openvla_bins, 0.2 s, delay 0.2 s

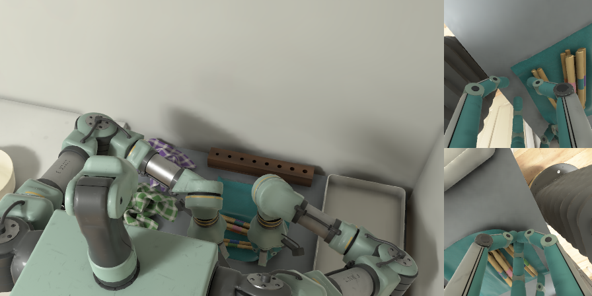R 105 268 1311, -2 70 71, -96 18 -20, 0, tips 0 -7 143, 5 1 141, -5 4 142. L -32 257 1327, 3 65 76, 23 -74 63, 36, tips 0 26 147, 23 -13 146, -23 -13 147. Camera 1205, 0 -65 -76

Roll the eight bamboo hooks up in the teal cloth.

128 128 128 128 128 128 29 128 128 128 128 128 128 128 128 128 128 130 130 126 128 128 65 128 128 128 128 128 128 128 128 128
